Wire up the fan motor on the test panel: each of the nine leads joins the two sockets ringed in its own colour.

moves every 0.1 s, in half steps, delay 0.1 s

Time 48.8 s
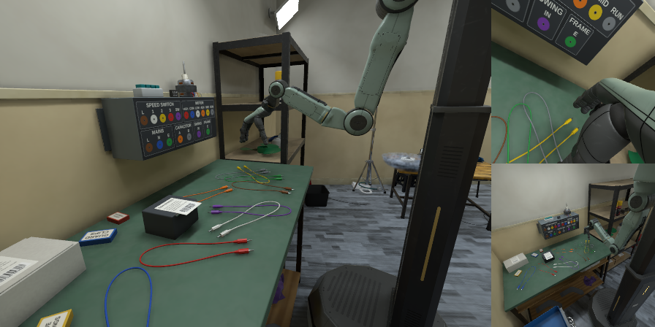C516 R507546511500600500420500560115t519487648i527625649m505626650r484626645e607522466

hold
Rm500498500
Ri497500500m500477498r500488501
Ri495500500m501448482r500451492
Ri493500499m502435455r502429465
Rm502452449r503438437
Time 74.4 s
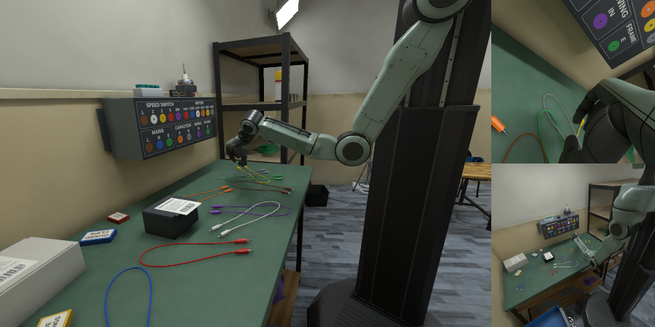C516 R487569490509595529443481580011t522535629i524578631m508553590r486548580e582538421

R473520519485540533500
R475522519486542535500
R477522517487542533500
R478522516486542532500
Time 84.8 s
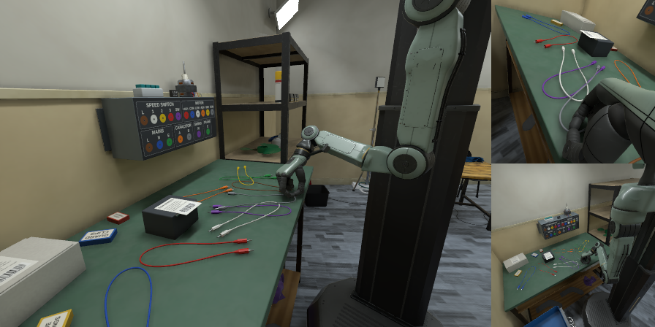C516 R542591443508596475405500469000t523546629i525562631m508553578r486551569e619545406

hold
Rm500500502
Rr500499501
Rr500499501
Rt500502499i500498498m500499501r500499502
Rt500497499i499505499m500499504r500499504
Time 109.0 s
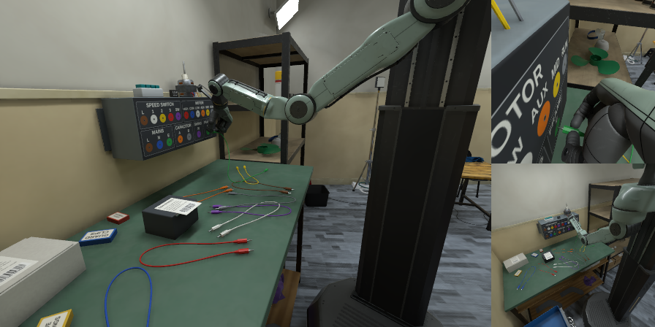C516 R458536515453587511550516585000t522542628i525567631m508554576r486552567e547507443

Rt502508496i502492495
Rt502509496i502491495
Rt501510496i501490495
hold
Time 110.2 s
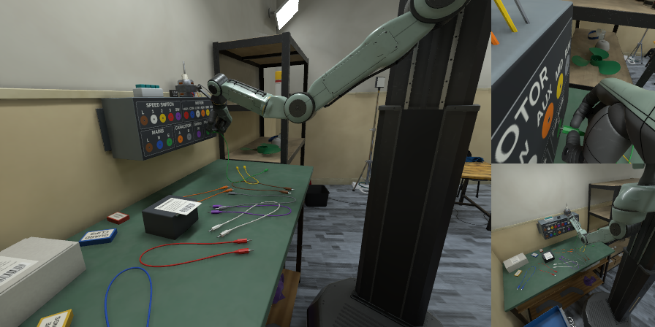C516 R457536516453587511550516585000t522543628i525567631m508554576r486552567e546506444

R487500508
R484500508
R483500509
R484500508
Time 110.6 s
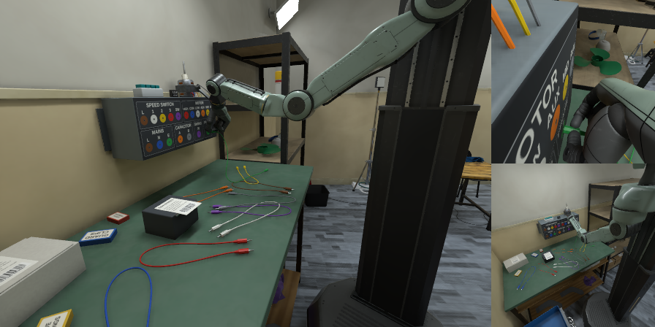C516 R455536517453587511550516585000t521544628i524567632m508554576r486552567e545504444

R485502506
R485502506t507523487
hold
hold
R492502504
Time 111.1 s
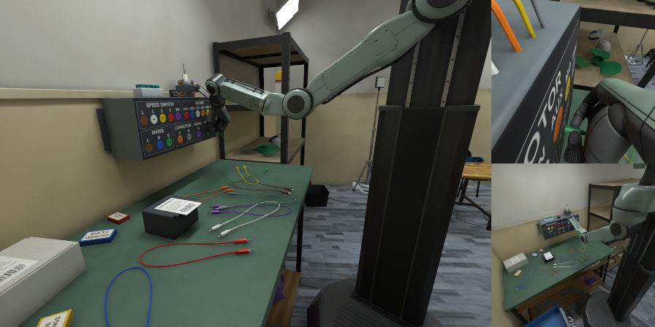C516 R455536517453587511550516585000t519544628i524568632m508554576r486552567e544503445

R496502502
R502502501
R506502499
R507502498
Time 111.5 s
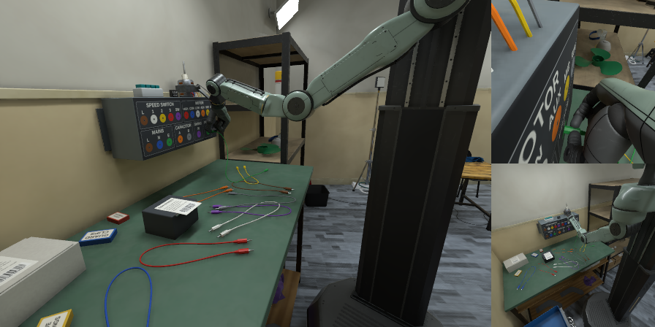C516 R455536517452587511549516586000t521543628i525567632m508554576r486552567e545504444

Rt504523486
hold
hold
R503500500t502512493i503487492
R500500500t501500500i500499500
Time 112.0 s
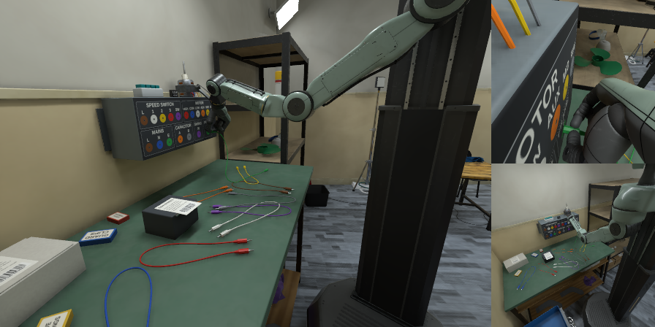C516 R455536517452587511549516586000t521543628i525567632m508554576r486552567e545505444

Rt500499500i499500500
R501496498
R521482489i499501500
R546468480t500499500
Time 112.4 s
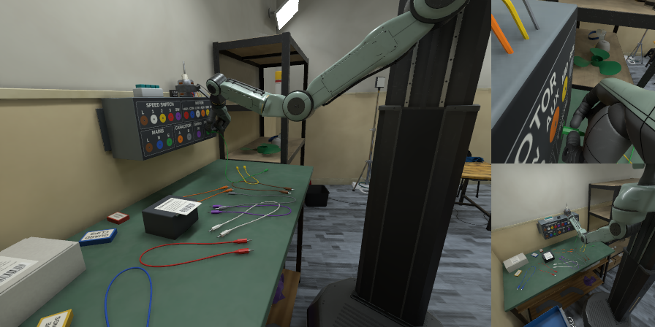C516 R456535516453587511550516585000t521542628i525568632m508554576r486552567e545505444

R568470474t500496500i500504499
R581480469501502498500t500492500i499509499m500499506r500498505
R584508476500512497500t500490501i498511499m500498509r500497508
R578540487496524495500t501493500i499507499m500499510r500498509
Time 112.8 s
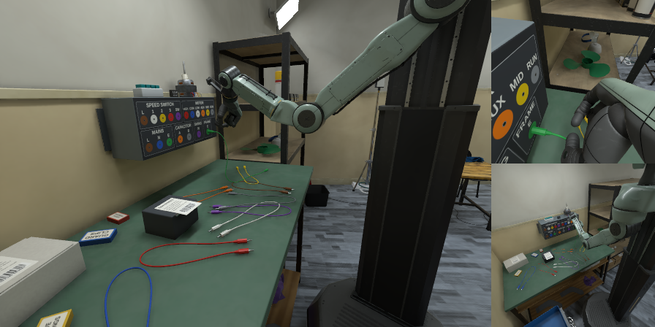C516 R471530511453587513551515585007t521537628i524574631m508553579r486550570e553515441

R570560498498532493500t501498500m500500507r500499507
R559566505499536492500m500500505r500500505
R554568508500538493500
R551566509503536492500m500500502
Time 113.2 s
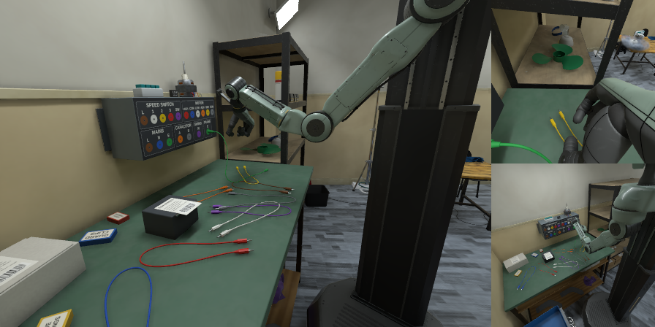C516 R486542511461589522571514569013t522533628i523579631m508552588r486549579e560522438

R552564507503536492500
R554562508503538492500
R558562506503536492500
R559562505503536492500
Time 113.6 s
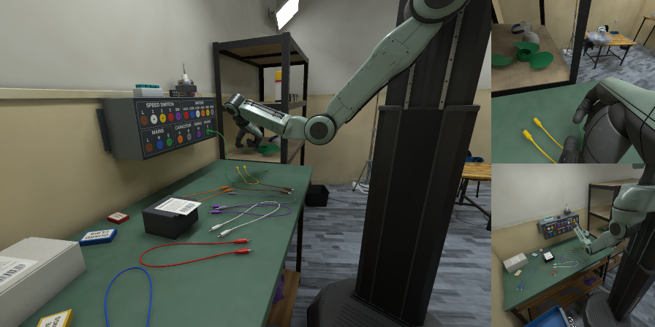C516 R499557514473590534588508547013t522534628i523579631m508552589r486549579e562524437

R562562504503536492500
R565562504502538494500
R563562503501538496500
R559560505501534496500
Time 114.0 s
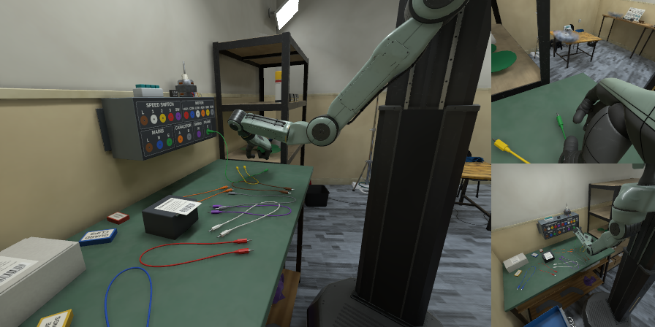C516 R513571515488590542598503521013t522534628i523579631m508552589r486549579e565525438

R554552506501530496500
R545542504501526496500
R527524501500516497500
R510508500
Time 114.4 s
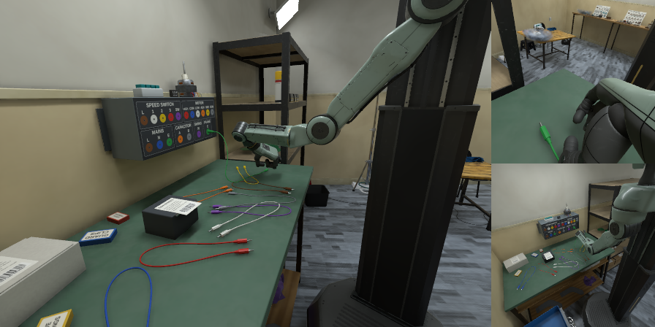C516 R525582516500590544600500499013t522534628i523579631m508552589r486549579e566525441

hold
hold
R480480503501500498500
R461460505501502498500
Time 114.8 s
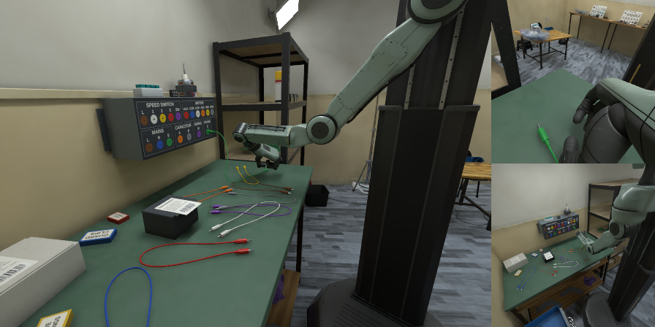C516 R525582516501590544600500498013t522534628i523579631m508552589r486549579e566524441

R452454506
R460460507497502500500
R476474505
hold
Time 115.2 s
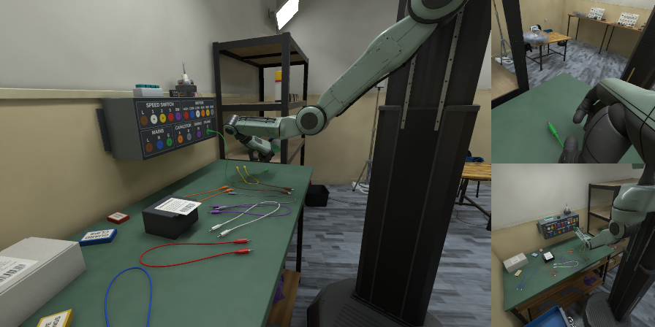C516 R516572517502590543600500497013t522534628i523579631m508552589r486549579e557517444

hold
hold
hold
R500510500e501512498
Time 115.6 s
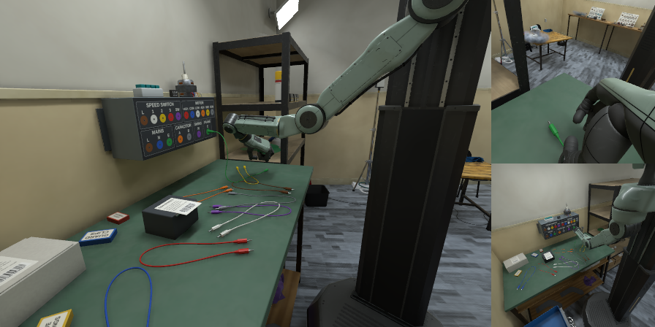C516 R515572517502590543600500497013t522534628i523579631m508552589r486549579e556516445

R500526500e501528498
R501540498e500540500
R500540500e500542500
R500532500e500536500
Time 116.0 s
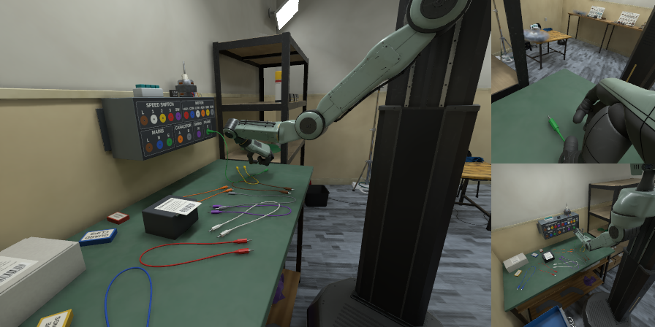C516 R516579517502590543600500497013t522534628i523579631m508552589r486549579e557521445

R500518500e500522500
hold
hold
hold
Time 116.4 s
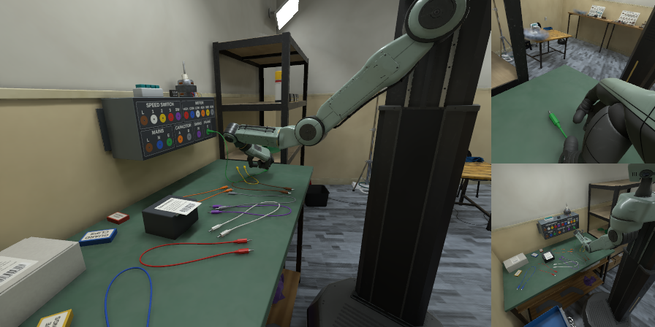C516 R515582517501590543600500497013t522534628i523579631m508552589r486549579e557526445

R500500500
hold
R512504514
R527510531503500500500
R536516542
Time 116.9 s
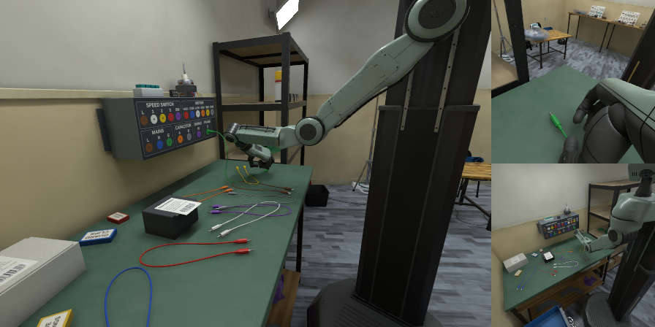C516 R517583520502590544600500497013t522534628i523579631m508552589r486549579e557526445

R535520547
R524526538
R508530519
R502528504
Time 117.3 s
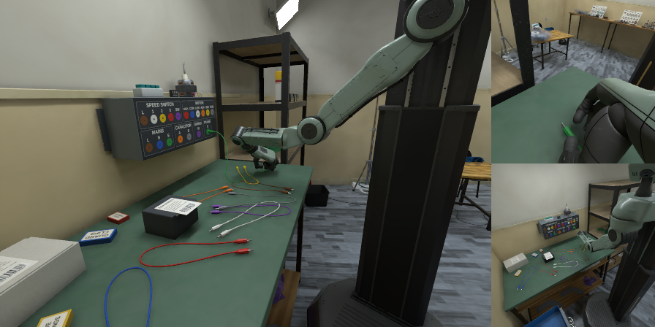C516 R523588528502590544600500497013t522534628i523579631m508552589r486549579e560526449

R501520498
R500512500
hold
hold
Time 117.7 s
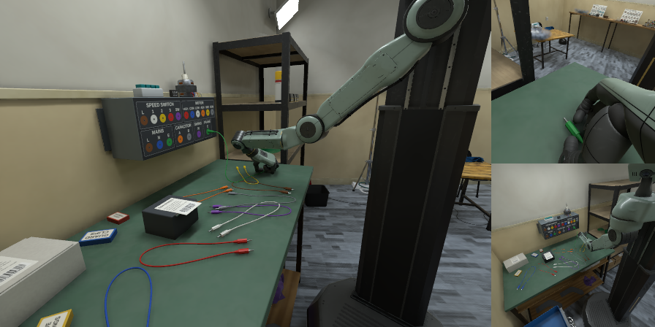C516 R523592529502590544600500497013t522534628i523579631m508552589r486549579e559525450

Ri500499500
Rt500504501i500496500
Ri500495500
Rt500504500i501495500
Ri501495500
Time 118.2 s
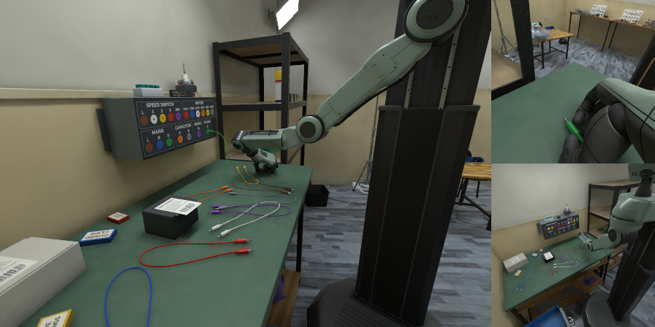C516 R523592529502590544600500497008t523537629i524575631m508552589r486549579e559525450

Rt500502500i501495500
Ri500495500
Rt499502500i500495500
Rt500498500i500498500
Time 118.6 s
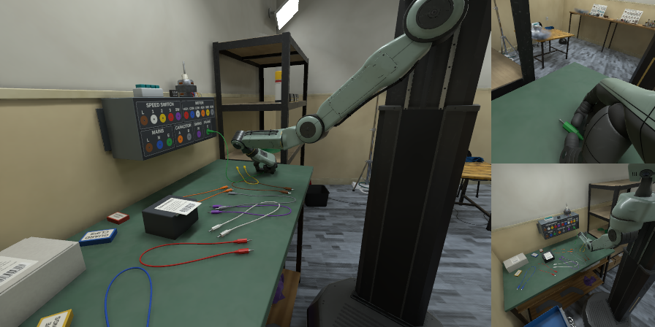C516 R523592529502590544600500497003t523539629i524570631m508552589r486549579e559525450

Rt500500499i501498499
Rt500503498i500497497m500500497r500500497
Rt500505498i501495497m500500496
Rr500500496
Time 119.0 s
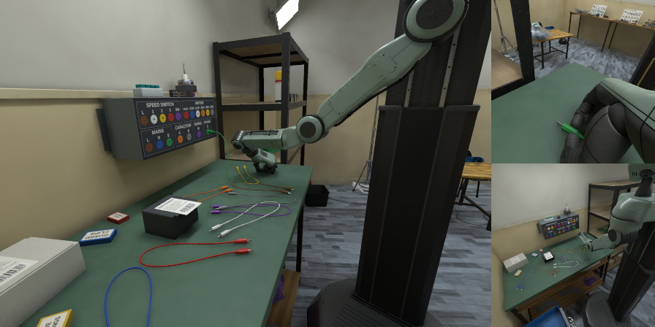C516 R523592529502590544600500497001t522539628i525567630m508552588r486549578e559525450

Rt501505499i501496499m500500496r500500497
Rm500500496r500500497
Rt500503500i500498500m500500496r500500497
Rt500501500m500500496r500501497
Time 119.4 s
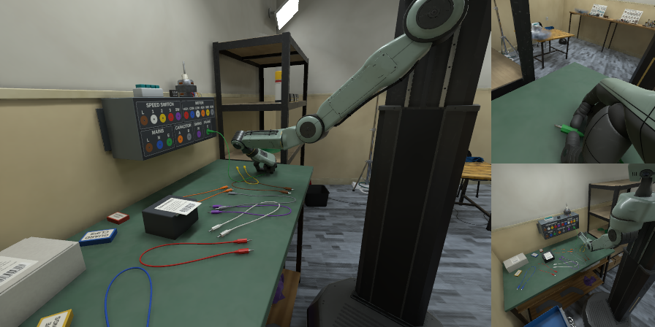C516 R523592529502590544600500497000t522541628i525566630m508553583r486549574e559525450

Rr500501497
R500484500t501503499i501497499m500501497
R500462500m500501497r500501497
R494438495499496502500t501505498i501495498
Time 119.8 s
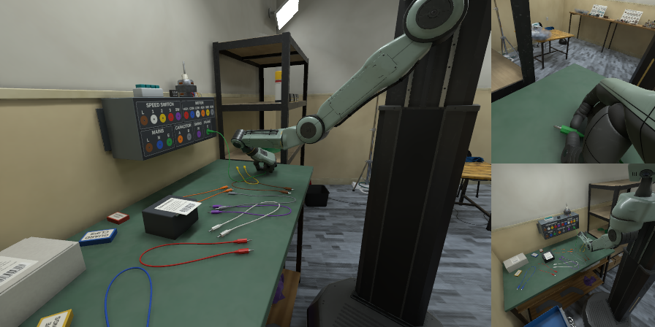C516 R523589529502590544600500497000t522541628i525566630m508553579r486550571e559525450

R487422485499492502500t501505498m500501498r500501498
R475430463503486502500t501506498i501494497r500501498
R463452439506476505500t501508497i501493496
R457464422506468505500t501509496i501492495m500500499
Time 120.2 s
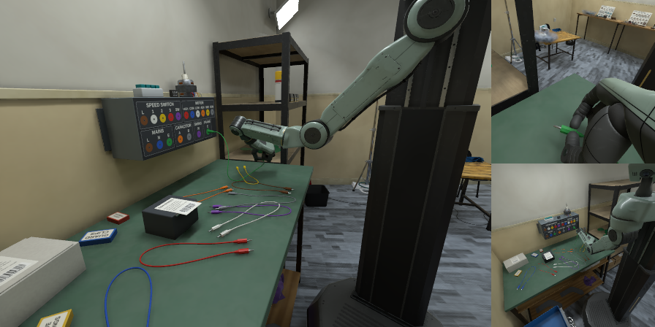C516 R519574523495589545600502506000t523541628i525566631m508554576r486551568e562529446

R459468411506466505500t501510496i501490495
R462470408508466506500
R461468410506464505500
R454466412504466505500i502490494
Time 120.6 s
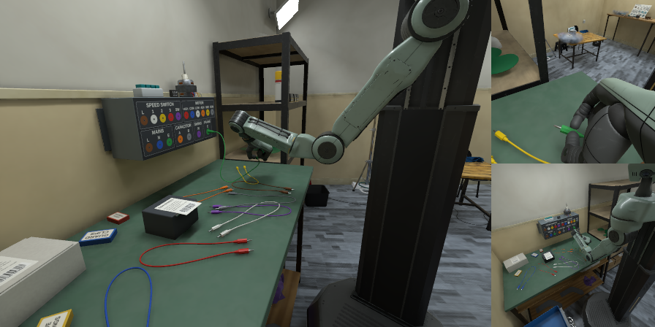C516 R509567504480586546595505531000t522541629i525566631m508554576r486552567e568539431

R446466419501468506500
R436466429496470505500
R428464435496472505500
R423464439496474505500
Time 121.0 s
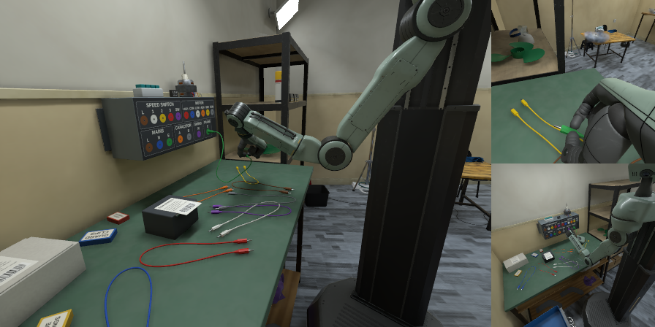C516 R496559486466585539584509553000t522541629i525566631m508554576r486552567e569542422

R425464440498474503500t501509496i502491495
R426460439498474503500t501505497i501494496
R430458437498474503500t501504498i501495497
R431456435498476503500
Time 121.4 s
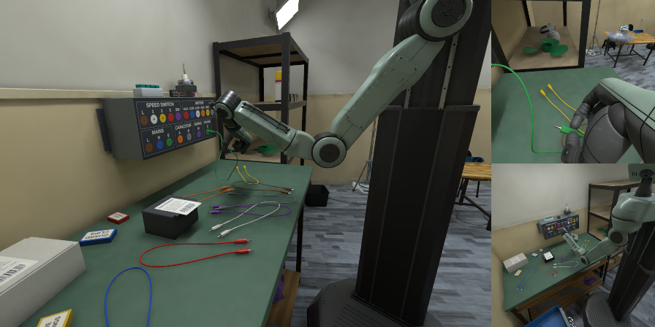C516 R479550472457585530572512568000t522541629i525566631m508554576r486552567e561538418

R432456434498476503500
R434456432498476503500
R436458432499476504500t501505498
R434458432498478503500
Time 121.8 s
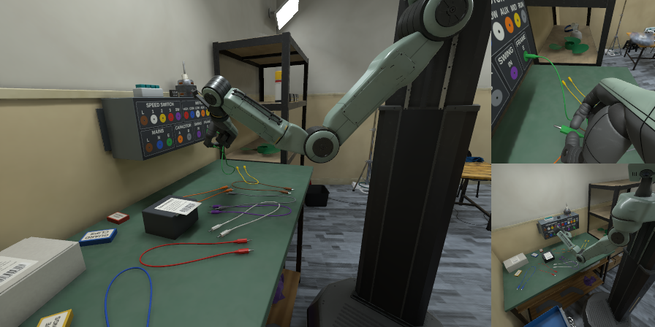C516 R464541457451585521558514580000t522541629i525566631m508554576r486552567e553532413

R430462434496480502500t501506498
R428476455496484499500t501505498
R429498491496494495500t501506497i501494496
R432510514495502494500t501507497i501493496
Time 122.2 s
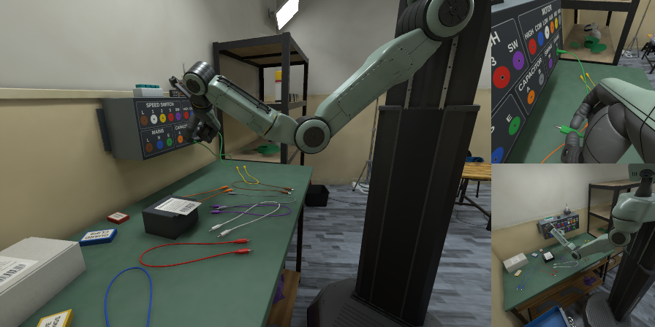C516 R448534445449585513548515587000t522541629i525566631m508554576r486552567e544524408

R444512520495502496500t501508496i501492495
R460508520497502498500t501509496i502491495
R480504513t501510495i502490494
hold
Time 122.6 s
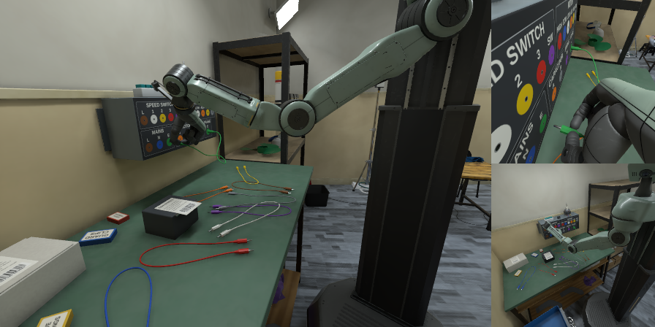C516 R437537448453588512550515585000t522541629i525566631m508554576r486552567e534512410

Rt502509496i502492495
Rt501505498i501495497
R497500500t501504498
R490498503
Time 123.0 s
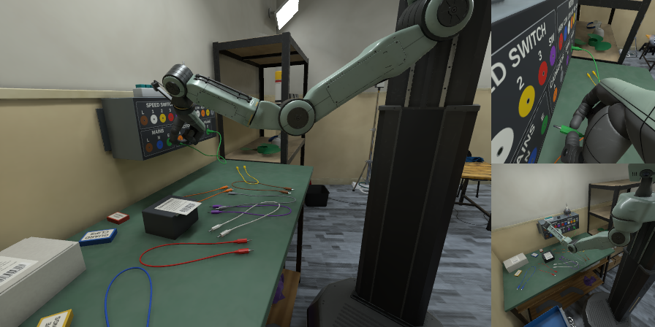C516 R437537449453587512550516585000t523541629i525566631m508554576r486552567e534511410

R485496503
R486498505
R490498503
R494498501
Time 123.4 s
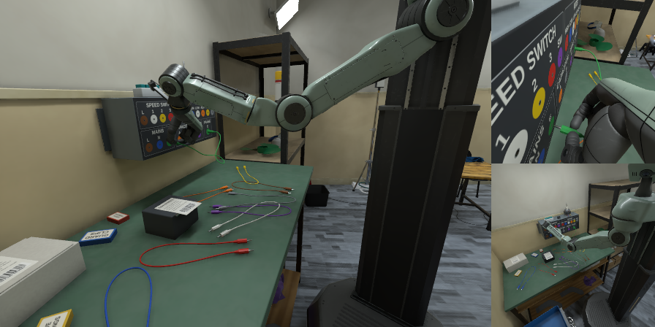C516 R434537449453587512550516585000t522541628i525566631m508554576r486552567e532508411

R496498502
R496498502
R496498502
R498496503
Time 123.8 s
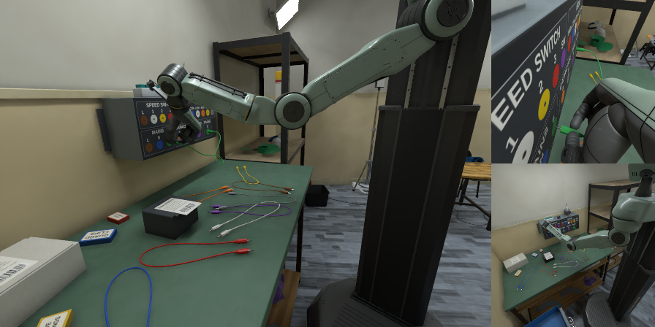C516 R433536450453587512550516585000t522541628i525566631m508554576r486552567e531507411

hold
R499498502t501506498
Rt501505498i501496497
R499500502i501495497
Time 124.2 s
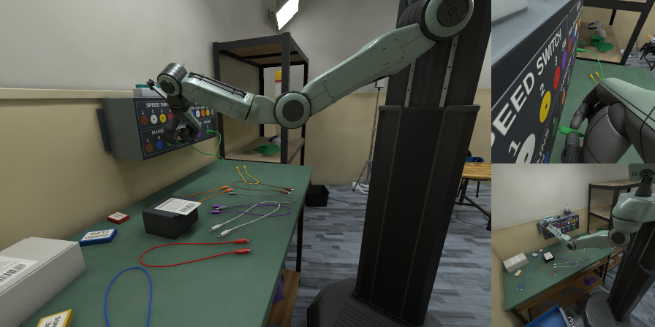C516 R433536450453587512550516585000t522541628i525566631m508554576r486552567e531506411

Rt501506498i501494497
Rt501507497i501493496
Rt502510495i502490494m500500501r500500501
R500500503t503517491i504484489m500499502
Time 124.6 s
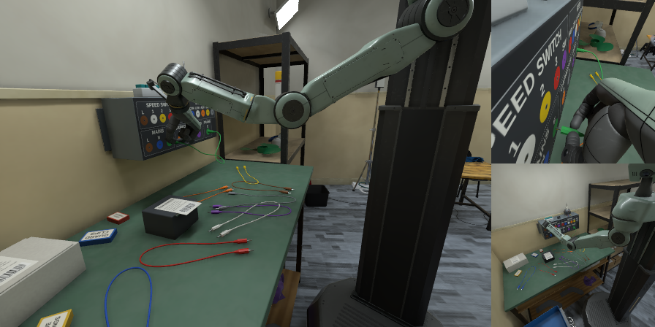C516 R433536450453587512550516585000t522541628i525566631m508554576r486552567e531506411

R499500504t504524486i505478484
Ri505477484m499500500
R498500506t504525486i505476483m500501499
R495500506r500500499
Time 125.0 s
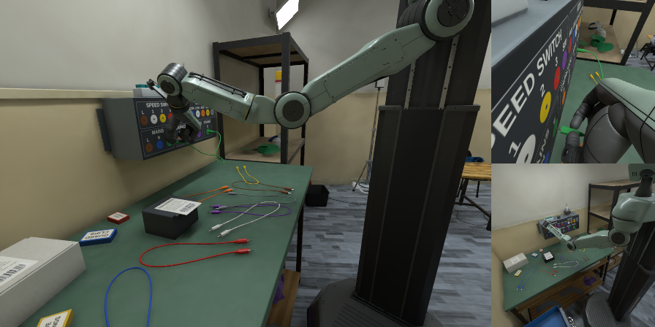C516 R433536450453587512550516585000t522542628i525566632m508554577r486552568e531506411

R490500507i505476482
R487500508
R487500508
R487500508
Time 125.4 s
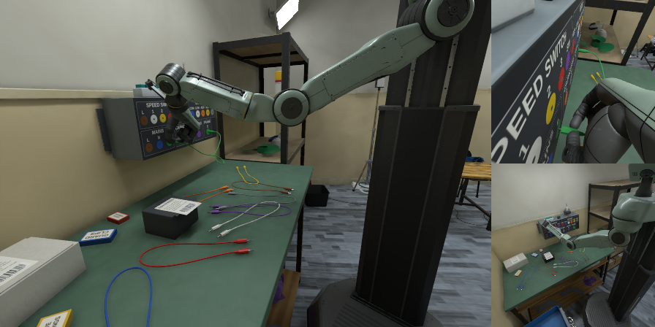C516 R432536451453587511550516585000t521542628i525566632m508554576r486552567e530505412

R486500509
R482500511
R482502511
R486500509
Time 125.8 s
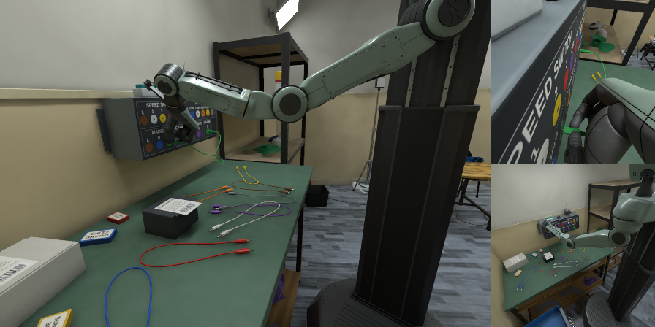C516 R430536452453587512550516585000t519543628i525566632m508554576r486552567e528502412

hold
hold
R500500503
R507500500t508524486m500500499
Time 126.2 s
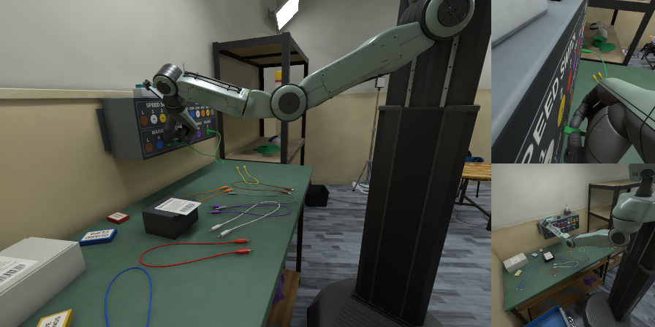C516 R429536452453587511550516585000t519543628i525566632m508554576r486552567e528501412

R507500500500500500500
hold
hold
R504498501
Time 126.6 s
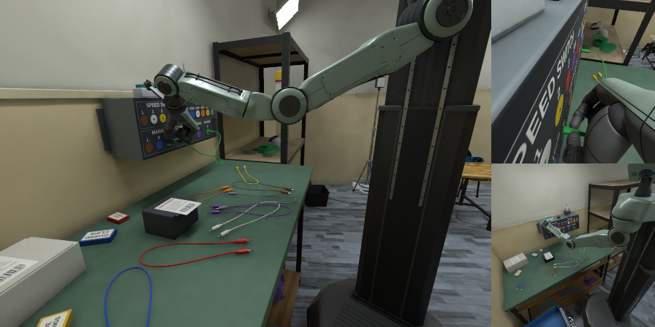C516 R430536452452587511549516586000t521542629i525565632m508554575r486552567e529503412

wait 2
R503500500t506520489i504480485
R500500500t502508496i501492495
Rt500499500i500500501
R503496500i500501500
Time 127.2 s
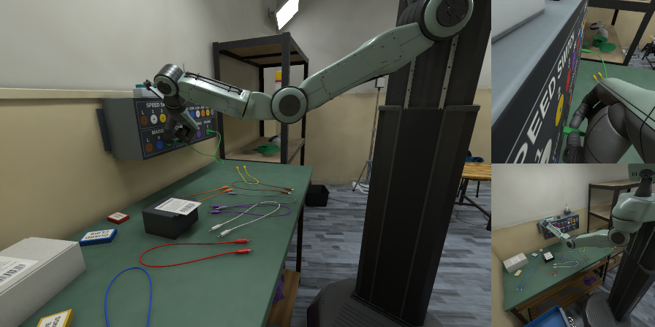C516 R430536452453587511549516586000t521542629i525566632m508554575r486552567e529503412

R520484493t500499500
R541474486503500500500t500499500i500501499
R559484482506496499500t500497500i500503500
R569504485507492498500t501494500i499508499m500499506r500498505
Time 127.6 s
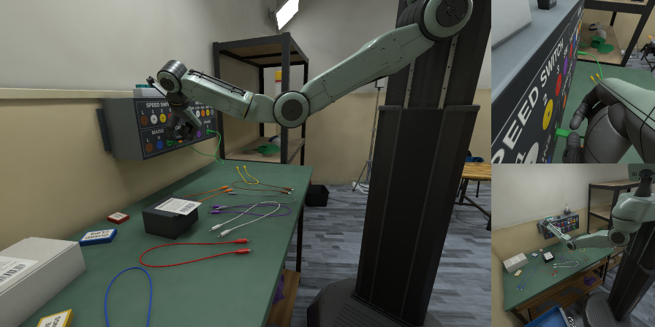C516 R434533451452587512549515586000t521541629i525567632m508554575r486552567e531507411

R578522489511490496500i499508499m500497509r500499506
R585532494514488495500t501497500m500499510r500499506
R588542499512488494500t501501500m500500507r500499507
R585552504509490494500m500501505r500499506
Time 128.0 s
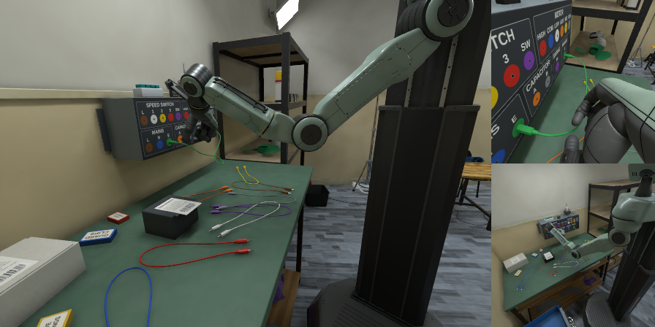C516 R451536448453587515543508590009t521535629i524575631m508552584r486550573e545525409

R580562508506490495500r500499505
R571570509504492495500m500500502
R564574511501492498500
R562576512501492498500
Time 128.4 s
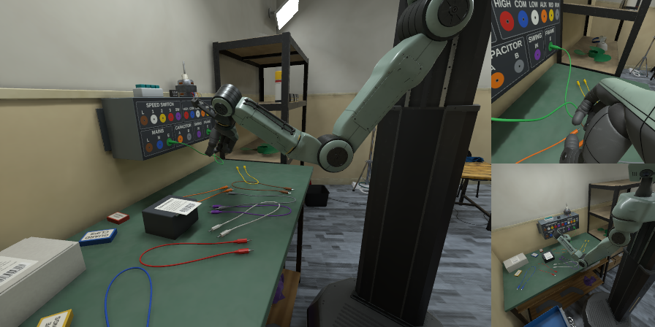C516 R468549450455588515536502593008t522537629i524575631m508553589r486549579e563540409

R564576511500492497500
R568572509498490496500
R568568509501490496500
R564566511502490494500
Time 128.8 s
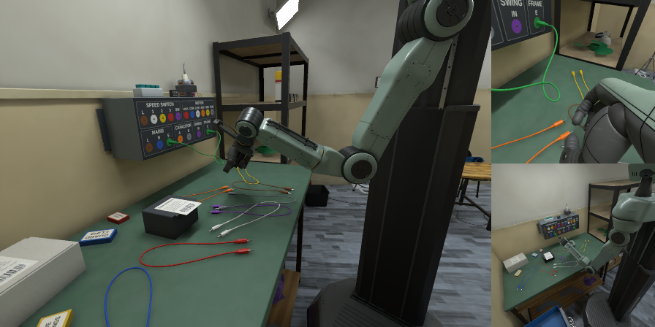C516 R483566452455589512529502596008t522537629i524575631m508553589r486549579e583549410

R550564508501492496500
R530560503501496498500
R514544501501498498500
hold
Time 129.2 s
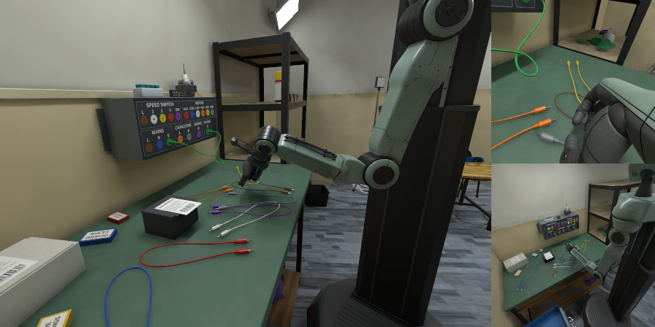C516 R494580454457590510523500597008t522537629i524575631m508553589r486549579e597553409

hold
hold
R500500500
R488504503
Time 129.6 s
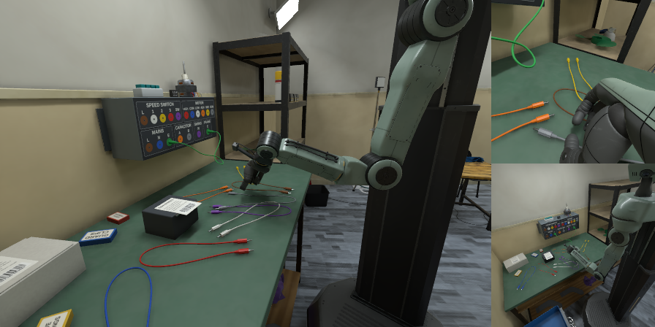C516 R494582454457590510523500597008t522537629i524575631m508553589r486549579e599553409

R467510507500498500500
R454516510
R453522512500498500500
R463524509
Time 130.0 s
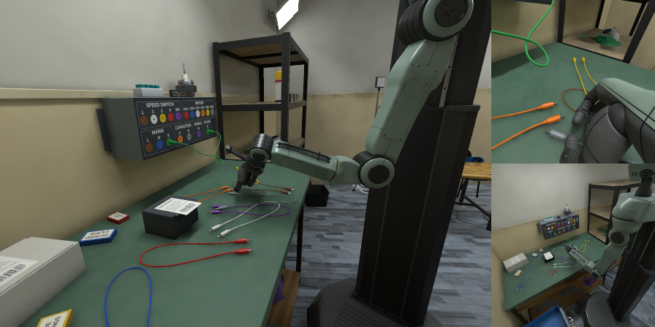C516 R487585455457590510522500598008t522537629i524575631m508553589r486549579e593552410

R482528504
R496526502
R500520500
R501514498
